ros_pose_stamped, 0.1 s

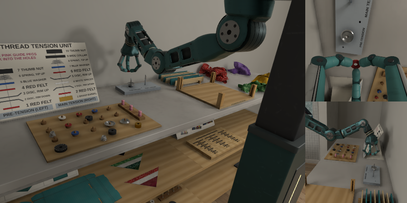R 701 -30 124, 3 0 -100, -91 40 -3, 18, tips 0 -18 136, 14 8 136, -16 9 136. Base. Camera -279 596 431, 71 -59 -37, -61 -79 9
pose: {position: {x: 0.7006, y: -0.0301, z: 0.1243}, orientation: {x: -0.546, y: 0.838, z: -0.008, w: 0.014}}
gripper: {position: 0.0183}
thumb: {thumb_x: 0.0000, thumb_y: -0.0178, thumb_z: 0.1359}
index: {index_x: 0.0140, index_y: 0.0081, index_z: 0.1364}
middle: {middle_x: -0.0159, middle_y: 0.0092, middle_z: 0.1362}
base: {forward: 0.0000, left: 0.0000, turn_left: 0.000}

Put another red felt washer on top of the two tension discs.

pose: {position: {x: 0.7299, y: -0.0640, z: 0.1214}, orientation: {x: -0.524, y: 0.851, z: -0.014, w: 0.021}}
gripper: {position: 0.0031}
thumb: {thumb_x: 0.0000, thumb_y: -0.0148, thumb_z: 0.1349}
index: {index_x: 0.0090, index_y: 0.0051, index_z: 0.1327}
middle: {middle_x: -0.0109, middle_y: 0.0052, middle_z: 0.1322}
base: {forward: 0.0001, left: 0.0000, turn_left: 0.000}
